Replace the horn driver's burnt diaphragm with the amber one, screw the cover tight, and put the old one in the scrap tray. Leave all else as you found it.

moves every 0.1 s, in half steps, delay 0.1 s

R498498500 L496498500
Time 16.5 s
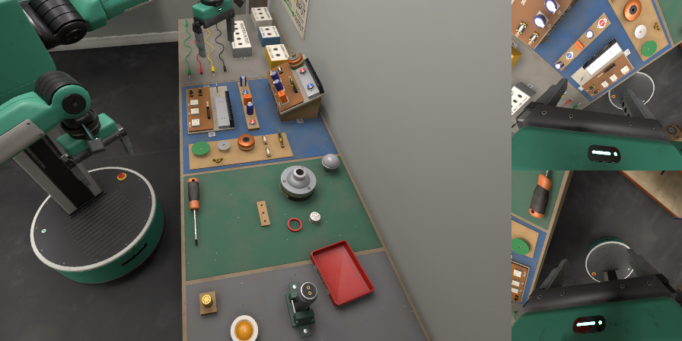C552 R413635360499600500436500423110e348593293 L473611456500600499435499424110e430586534

hold
R496498504504500500500
R493500513508502499500e498504498
R491500521514502501500e498500498
R490498529520502501500e496500496
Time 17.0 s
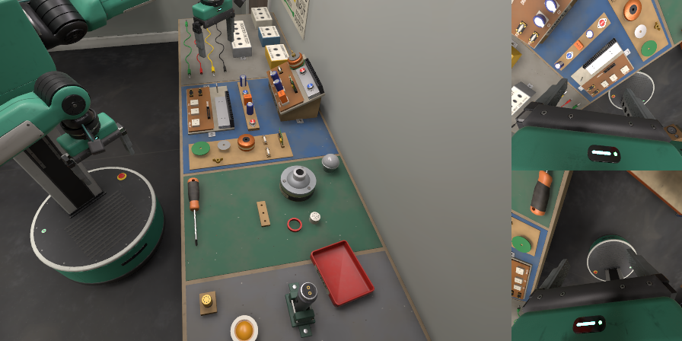C552 R412635362499600506435504424110e347593293 L473611456500600499435499424110e430586534

R490494535528504500500e491502493
R489490543534506502500e489504491
R487484551538508503500e487504489
R486476557544512503500e483504485
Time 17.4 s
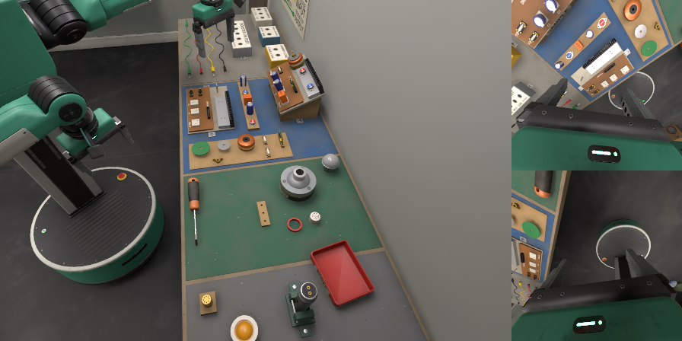C552 R410634371498596529432520429110e345594290 L473611456500600499435499424110e430586534

R488466561548514505500e481506485
R490456563555518506500e479508483
R494442563559522508500e477504482
R498434556561526510500e475512482
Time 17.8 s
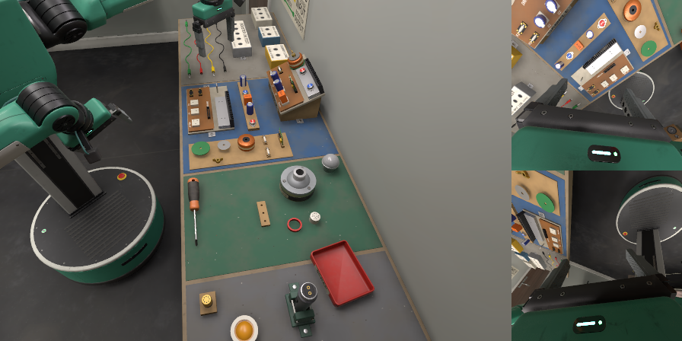C552 R409627383500581559424538447110e342594288 L473611456500600499435499424110e430585534

R507414548565532514500e473506480
R513404537569536515500e468508478
R523400518569540519500e466516478
R538390499570546523500e467510480
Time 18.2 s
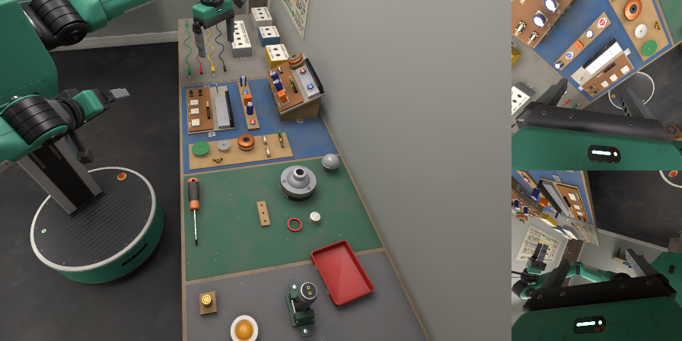C552 R412605393514540590410544494110e334595282 L473610456500600499435499424110e430586534

R547396479572550527500e464508478
R557404454572554531500e462510479 L498498500
R565418429571556535500e460514479
R568432407567560539500e461512481
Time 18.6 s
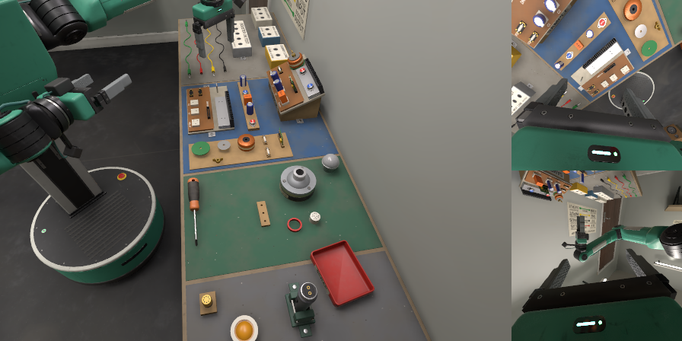C552 R422587386541504591410518539110e328596279 L473611456500600499435499424110e430586534

R566460387565562546500e459514481
R563486371564562550500
R553512372562560554500e463508485
R540532381560558558500e473504490
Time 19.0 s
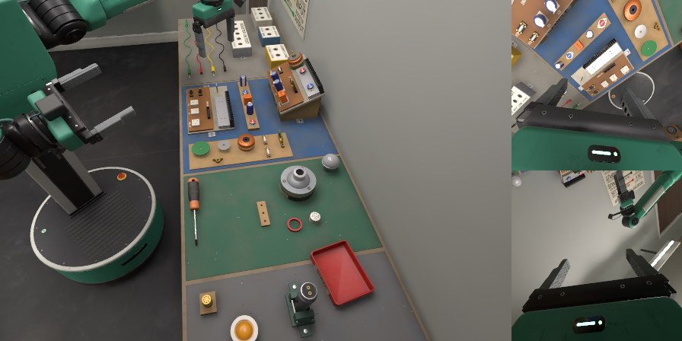C552 R437581362578488561439463570110e319597275 L473611456500600499435499424110e430586534

R523552392558556562500e475502490
R505574401555554566500e481500493
R488588413551550567500e481498493
R467594430549548567500e486494495
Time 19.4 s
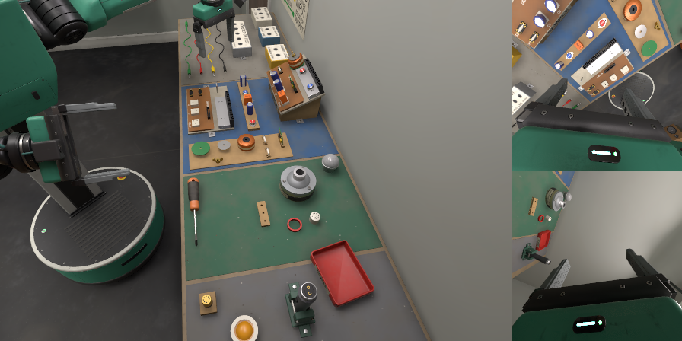C552 R442593340596512525495419558110e313597272 L473611456500600499435499424110e430586534

R450598445545546567500e488490495
R433596463539542567500e494490498
R420592473533540566500e492492497
R407584482528536564500e490494497
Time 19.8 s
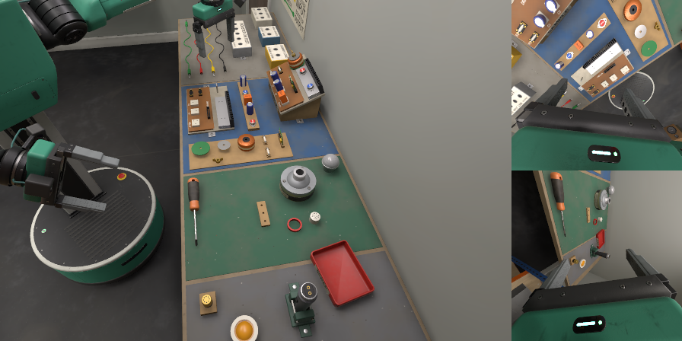C552 R431614329584554505551417523110e310596271 L473610456500600499435499424110e430586534

R399574489524532562500e490496497
R395560495518528561500e496492498
R396550501514524557500e500492500
R398536503510522551500e496494498
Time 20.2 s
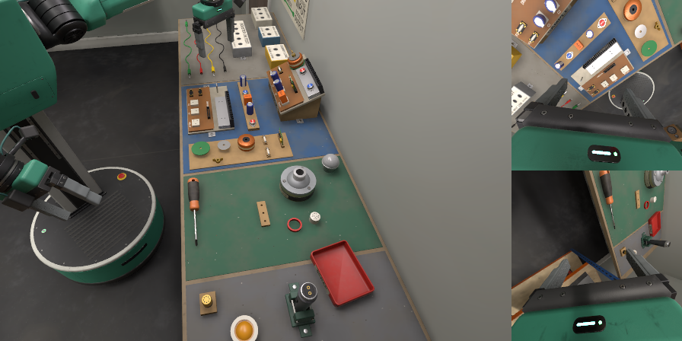C552 R410629327553585501585447496110e307595270 L473611456500600499435499424110e430586534

R402526503507518548500e498494500
R408518502505514544500e498496500
R418510502503512538500e496498498
R430502501502508532500e498498500
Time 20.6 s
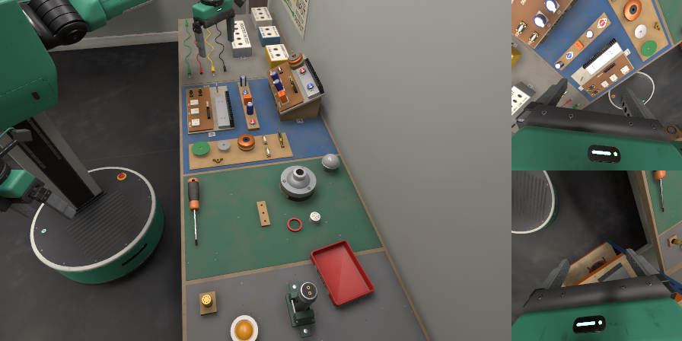C552 R388635328519598500596482481110e305594270 L473610456500600499435499424110e430586534

R442502502500506528500
R454498501500504522500
R466498500499504516500
R478498500501502510500
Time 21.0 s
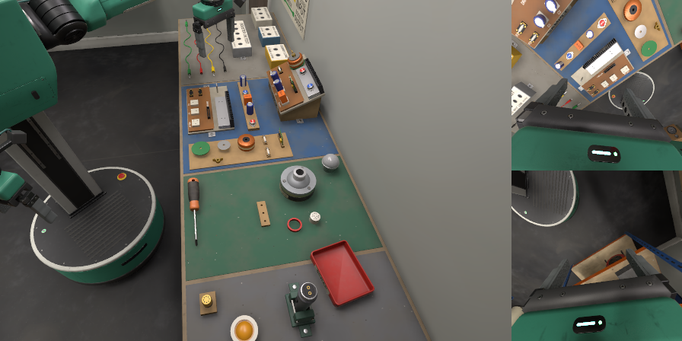C552 R378636328503600500598497478110e305593270 L473611456500600499435499424110e430586534

R488498501
hold
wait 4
R496498498
hold
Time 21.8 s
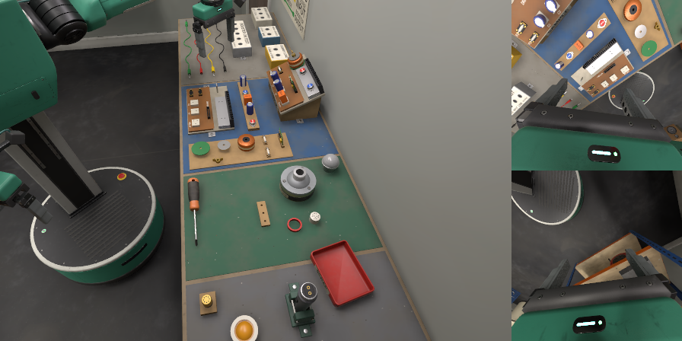C552 R377635328500600500597500477110e304593270 L473611456500600499435499424110e430586534

hold
hold
B502502502
B509508509
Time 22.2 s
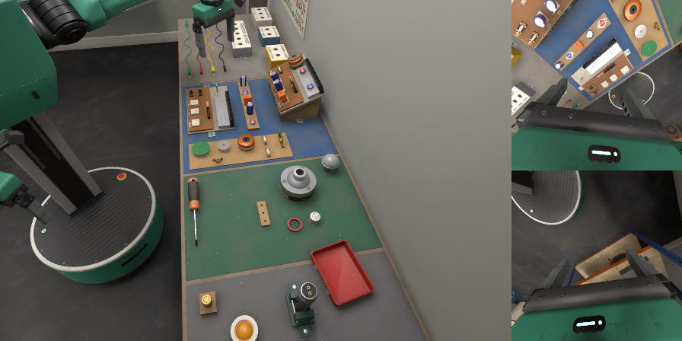C552 R377635328500600500597500478110e305593269 L473610457500600499436500424110e431586534

B518516517
R504500502 B526524526
B533532533
B540538539
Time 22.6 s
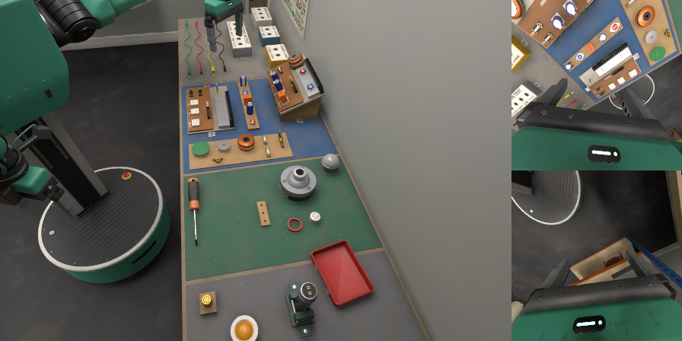C552 R393635332500600500599500483110e320593270 L482610466500600500440500420110e434586539

B544542544
B546545547
B547546549
B547546548
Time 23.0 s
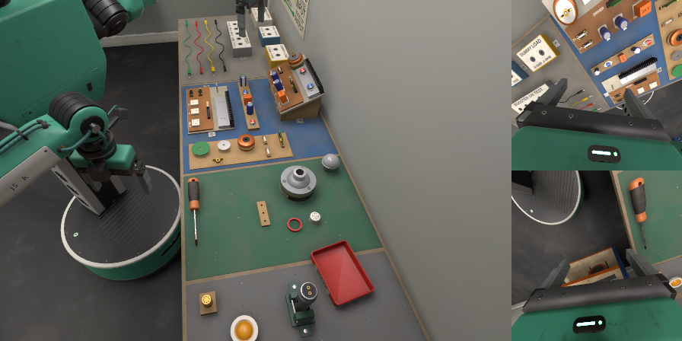C552 R436635349500600500600500498110e377593278 L504611495500600499453500412110e446586562

B545544546
B542541542
B537535537
B530528531
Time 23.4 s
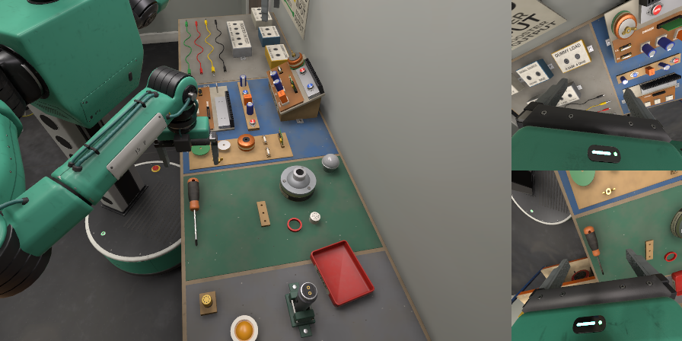C552 R470635369500600500599500511110e420593290 L519611522500600499464499407110e453586581

B522521523
B514513514
hold
hold
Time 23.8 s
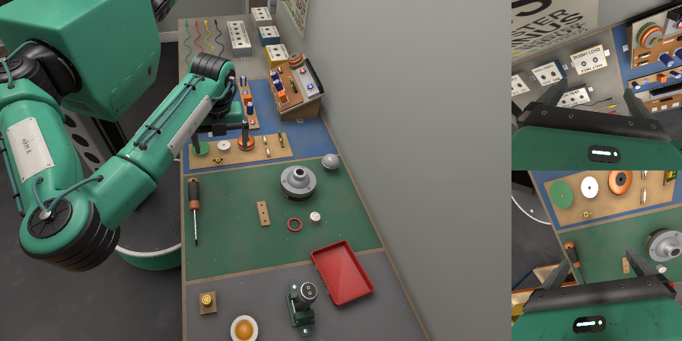C552 R481635377500600500599500515110e435593295 L523611533500600499468499405110e454586588

hold
hold
hold
R489500491 L500500500
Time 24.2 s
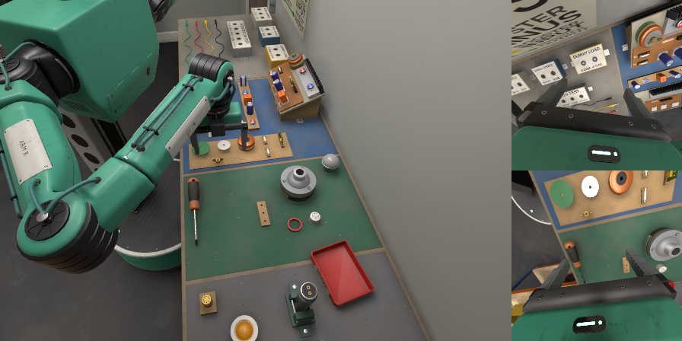C552 R480635376500600500599500515110e435593296 L523610532500600499468499405110e454586588

R474498478
R455498461
R442504450500500500460
R436518442500500500460
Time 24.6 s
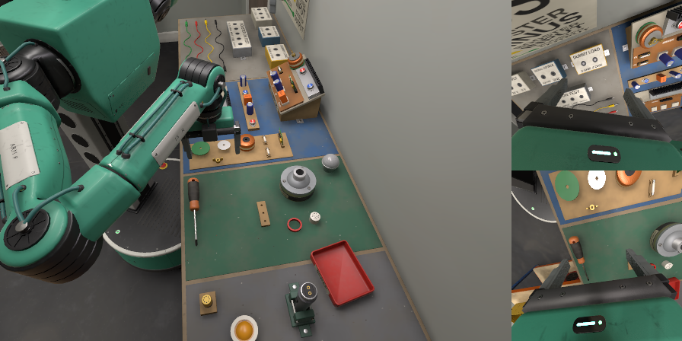C552 R473636369500600500599500515095e426593290 L523610532500600499468499405110e454586588

R436534440500500500465 L498498500
R442548448
R455554461
R470546474
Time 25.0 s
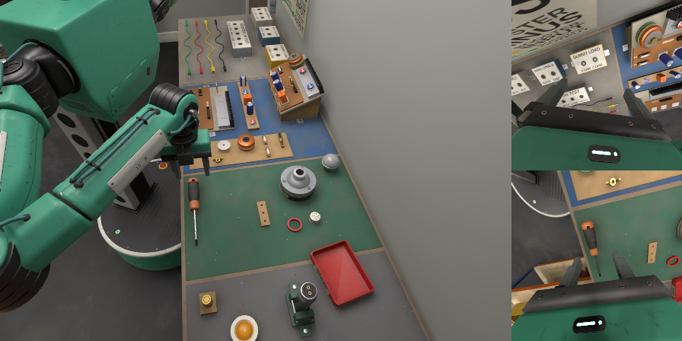C552 R462643360500600500599500515060e411597283 L523610532500600499468499405110e454586588

R483532485
R491516493
R496506498
hold
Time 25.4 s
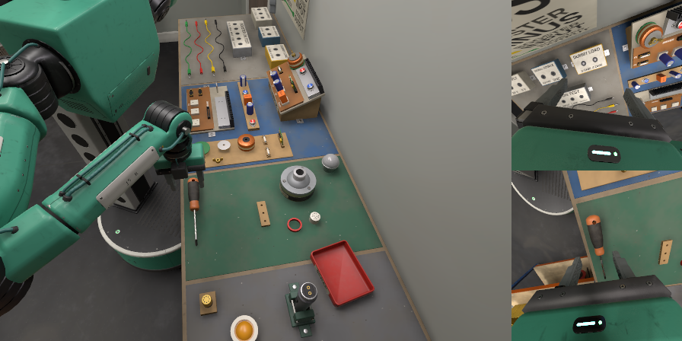C552 R459650357500600500599500515060e404600281 L523610532500600499468499405110e454586588

hold
R504514498500498500500
R508532495500496500500
R506552496500496500500e502518504
R500566498e500522504
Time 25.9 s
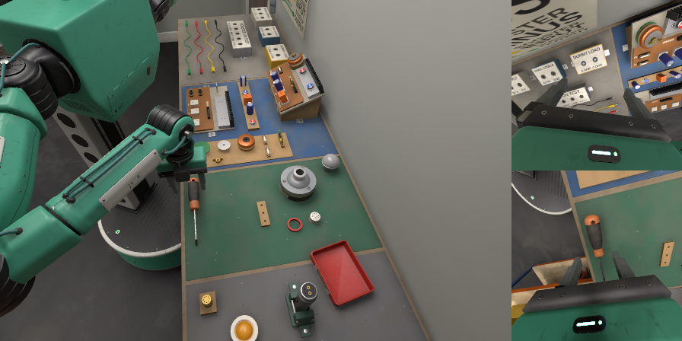C552 R460654356500600500599500517060e405602281 L523610532500600499468499405110e454586588

R498566498
R498560498500500500500
R498542498
R498526500
